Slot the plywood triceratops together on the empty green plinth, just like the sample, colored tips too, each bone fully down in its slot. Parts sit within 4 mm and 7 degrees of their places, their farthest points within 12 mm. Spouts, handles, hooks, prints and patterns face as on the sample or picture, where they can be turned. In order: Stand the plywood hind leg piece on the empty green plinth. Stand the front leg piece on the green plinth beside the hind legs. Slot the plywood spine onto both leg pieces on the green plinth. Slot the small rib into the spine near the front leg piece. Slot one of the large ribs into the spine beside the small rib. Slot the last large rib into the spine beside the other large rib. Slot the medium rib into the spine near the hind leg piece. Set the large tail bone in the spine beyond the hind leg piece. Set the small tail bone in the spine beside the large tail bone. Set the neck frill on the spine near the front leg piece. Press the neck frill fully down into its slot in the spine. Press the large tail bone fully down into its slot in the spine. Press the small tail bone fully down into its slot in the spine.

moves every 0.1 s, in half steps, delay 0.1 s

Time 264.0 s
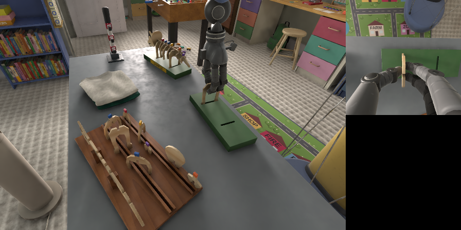C542 R541603405509600496533493406000t500489676i515510676m485511677e558469503

R501524504502502500500
hold
hold
hold
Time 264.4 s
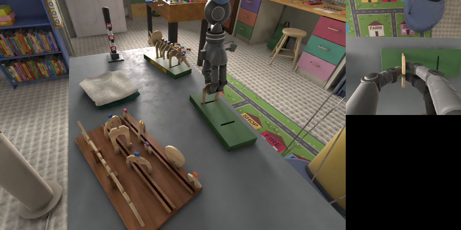C542 R541603405509599496532493406000t500489676i515509676m485511677e558470503

R499512504
Rt500515492i500486494m500487494
Rt500511494i500490496m500491496
Rt500504498i500497499m500497499
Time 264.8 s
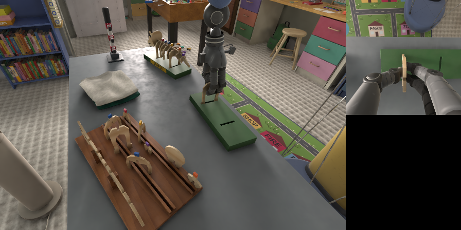C542 R541606406509599496532493405000t500494674i515507676m485506676e558470503

Rt500499500i500501500m500501500
Rt500498500i500502500m500502500
Rt500497500i500503500m500503500
Rt500496500i500504500m500504500
Rt500492502i500508501m500509501
Rt500491502i500509501m500511501
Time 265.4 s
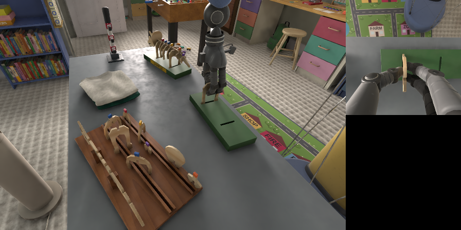C542 R541605406509600496532493405000t500490674i515511676m485510676e558470503

Rt500493502i500506501m500509501
Rt500495501m500503501
Ri500500501
Ri500500501
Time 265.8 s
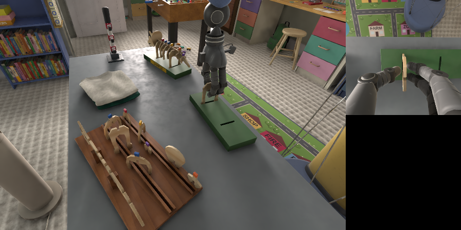C542 R541605406509600496532493405014t500481676i515518678m485518678e558470503

hold
hold
R500482500t500496500i500504500m500503500
R500460500e512468506
R495430497i500503500e516454507
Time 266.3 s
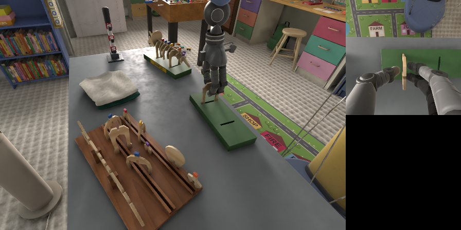C542 R541601406509600496532493405019t500478676i515520678m485520678e559467503

R490410490e517446504
R477404479500498500500e512444491
R462410468e504446474
R443428456500496500500e492454455
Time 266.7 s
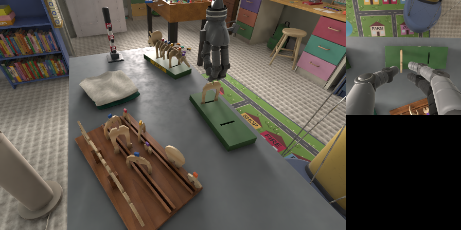C542 R536582402509600496533493406021t500477676i515521678m485521678e561457502

R430444444500496502500e482464439
R422466436500496502500e473476426
R417482435498494502500e470486421
R413494434498494502500e469492417
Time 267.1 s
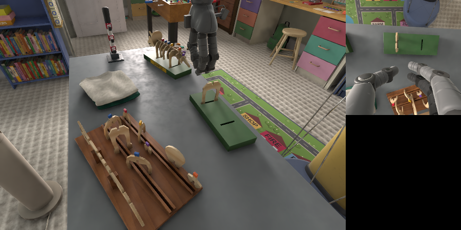C542 R520573390508600496536493407022t500477676i515521678m485521678e556451488

R413502434499496504500
R415508433499496504500
R415512433499494504500
R415516433e473512408
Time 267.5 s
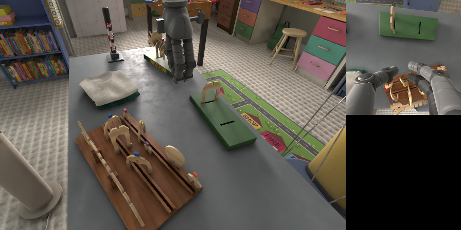C542 R503574375507600496540493408022t500477676i515521678m485521678e550453469

R415516433499496504500e477512407
R415518435499494504500e479516406
R415520435499494504500e480522406
R420522438497496505500e483526407
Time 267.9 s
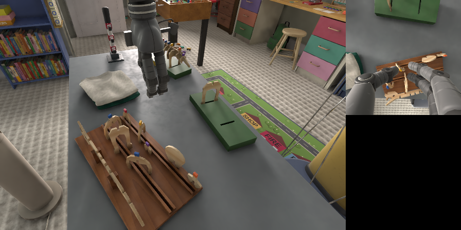C542 R485577361507600495543493410022t500477676i515521678m485521678e545456448

R423526442499496504500
R434526452499496504500
R445528459499496504500
R456534469
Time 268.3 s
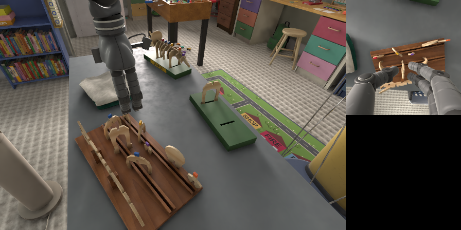C542 R471582350506600495546493411022t500477676i515521678m485521678e542463430

R463542474499498504500
R474546483
R488544492
R496528501
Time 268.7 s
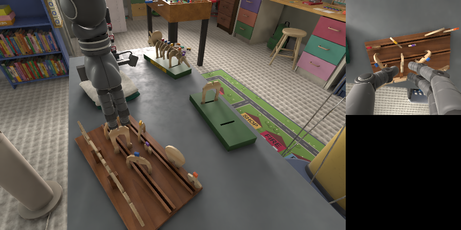C542 R465591345505600494547493412022t500477676i515521678m485521678e541471421

hold
hold
hold
hold
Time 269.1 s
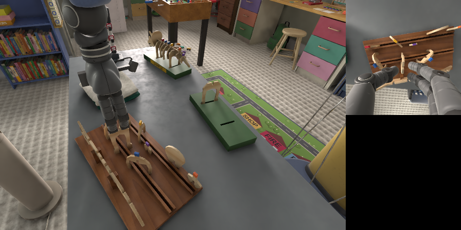C542 R465592345504600494547493412022t500477676i515521678m485521678e541472421

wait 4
R503498505
hold
hold
hold
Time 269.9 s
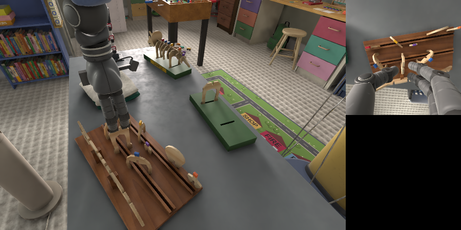C542 R465592346504600494547493412022t500477676i515521678m485521678e541472422

R500514502t500503500i500496500m500496500
R501528504500502500500t500502499i500498499m500498499
R501538504t500506498i500495498m500495498
R500536502t500501500i500499500m500499500
R502534502t500504499i500496499m500496499e499512494
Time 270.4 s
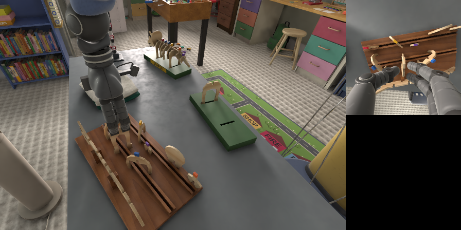C542 R465597346504600494546493411014t500481675i515518677m485517677e540476422

R502526502t500508497i500493498m500493498
R502512502t500499500i500500501m500500501
Rt500502500i500498500m500498500
Rt500496502i500503501m500503501
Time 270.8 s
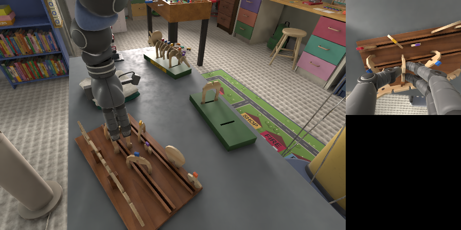C542 R465602346504600494546493411008t500484674i515514677m485514677e540477421

Rt500501501i500499500m500499500
Rt500499502i500499501m500499501
Rt500502501i500497501m500497501
Rt500503501i500497501m500497501
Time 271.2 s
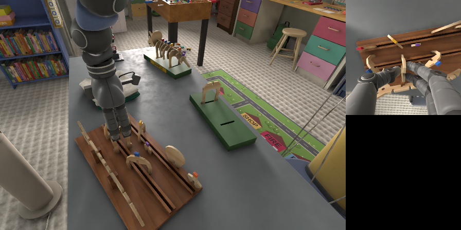C542 R465602346504600494546493411008t500483676i515514678m485514678e540477421

Rt500504500i500495500m500495500
Rt500504500i500495500m500495500
Rt500501499i500498499m500498499
Rt500507497i500495498m500495498
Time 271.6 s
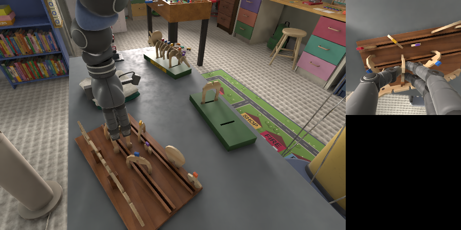C542 R465602346504600494546493411003t500485677i515511679m485511679e540477421

R500502502t500512495i500492496m500492496
Rt500515493i500490495m500490495
hold
Rt500514494i500489496m500489496
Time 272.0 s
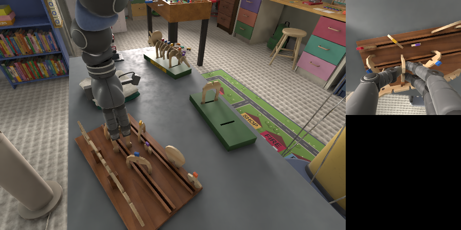C542 R465602346504600494546493411001t500487676i515510678m485510678e540477421

hold
hold
R503478503t500519491i500484493m500484493
R505454503t500521490i500483492m500483492
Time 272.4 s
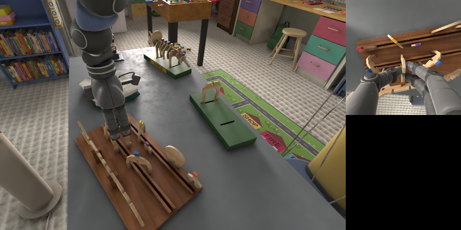C542 R465602346504600494546493411001t500487676i515510678m485510678e540477421

R520424508i500482492m500482492
R540414515498502500500
R567418524498504500500
R591440528498504500500e515438593
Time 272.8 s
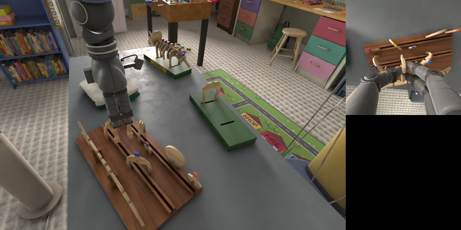C542 R471586348503600494545493411000t500488676i515510678m485510678e542465433

R606466533498504500500e514454597
R612482534498504500500e516464597
R613496536498504500500
R615504535498504500500
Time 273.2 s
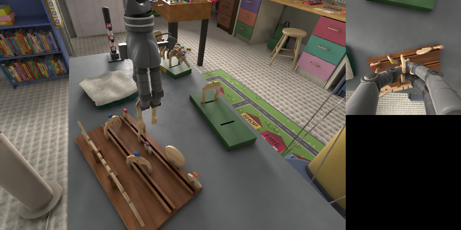C542 R492579354500600493543493410000t500488676i515510678m485510678e545457453

R615510535498504500500
R614512533498504498500e514498571
R614516533498504498500e515494558
R615518535498504500500
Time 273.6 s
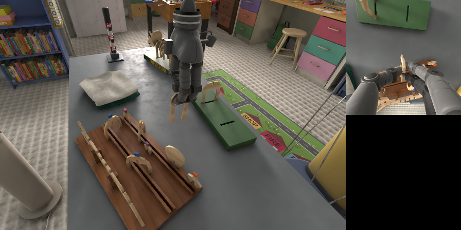C542 R515580361498600491540493409000t500488676i515510678m485510678e548456468

R613520536500504500500
R610520534500504500500e510506545
R599522531498504500500e510506535
R586522527e507510531
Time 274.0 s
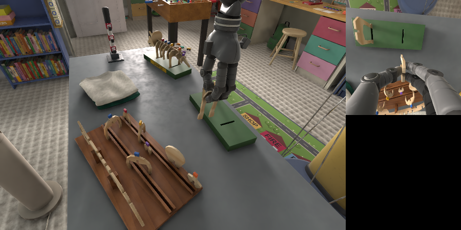C542 R538584368496599491537493408000t500488676i515510678m485510678e550457478

R573526524500502498500e503512520
R564530518500502498500e499514515
R546538514500502500500e495518505
R527540510500502500500
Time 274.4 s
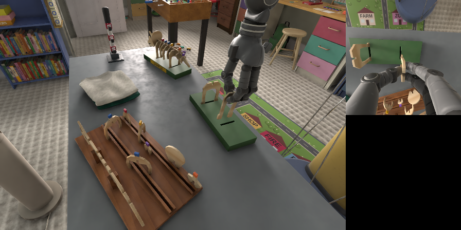C542 R553589373495599490536492407000t500488676i515510678m485510678e550461481

R511526504
R504512501
hold
hold
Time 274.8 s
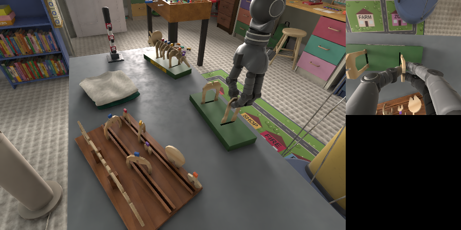C542 R555593373495599490535492407000t500488676i515510678m485510678e550463480

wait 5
R498504498
hold
hold
hold
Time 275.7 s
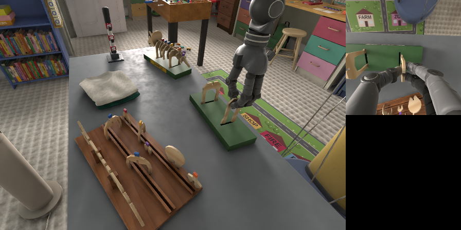C542 R555594373495599490535492407000t500488676i515510678m485510678e549463480

R496504509498498498500
R493506514493496497500
R494506512
R497504505
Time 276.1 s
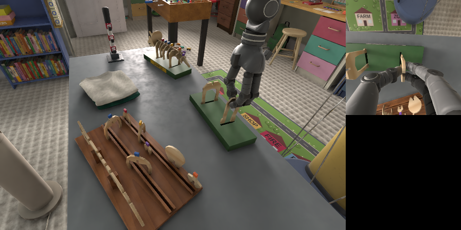C542 R554594375497599487537489408000t500488676i515510678m485510678e551465485

R500508500
R500512500
R502510502
R502508502
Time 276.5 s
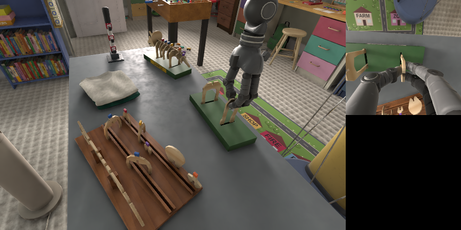C542 R554596375497599487537489408000t500488676i515510678m485510678e550466485

R504506501
R505506503
R505504503
R504506501
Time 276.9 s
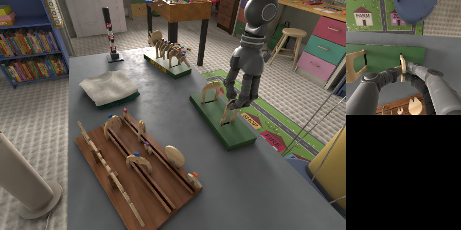C542 R555596375497599487537489408000t500488676i515510678m485510678e550466485

R502508502
R502510502
R500510500502500498500
R500508500501500496500
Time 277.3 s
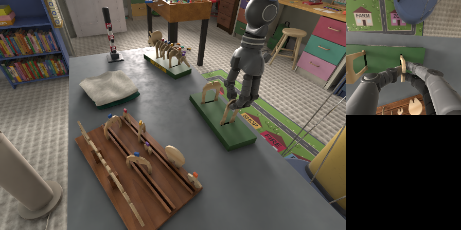C542 R555597375497599487537489408000t500488676i515510678m485510678e550467485

R498508500501500496500
R498508500
hold
hold
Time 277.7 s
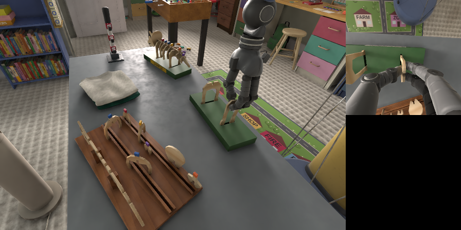C542 R555597375499599488536489408000t500488676i515510678m485510678e550467485

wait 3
R500508500502500498500
R498508500501500496500
R496508501501500496500
R496510501501500496500
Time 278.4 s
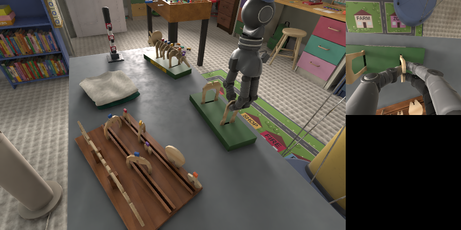C542 R555597375501599488536489407000t500488676i515510678m485510678e550467484

hold
R496510499502500498500
R494510499501500496500e498498492
R494512499501500496500
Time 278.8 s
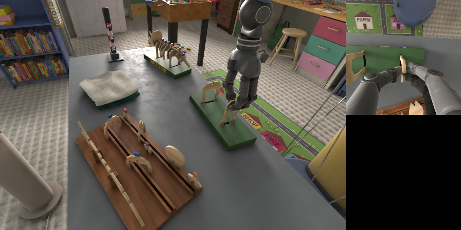C542 R554597375503599489536489407000t500488676i515510678m485510678e549467483

R494512499501500496500
hold
R494512499502502498500
R494514499502500498500
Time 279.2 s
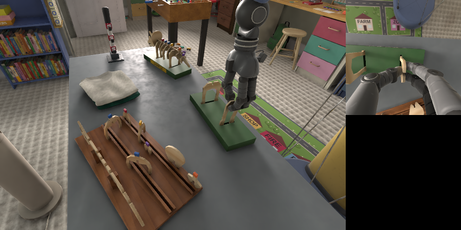C542 R554598375505599490536489407000t500488676i515510678m485510678e549467482

R496514499502500498500
Rt500519491i500481491m500482491
R498512500
hold
hold
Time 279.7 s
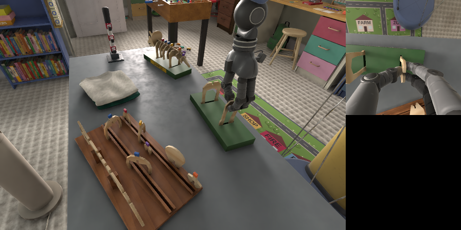C542 R553598374506599490535489407000t500488676i515510678m485510678e549467482

hold
hold
hold
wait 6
R498512500501498496500
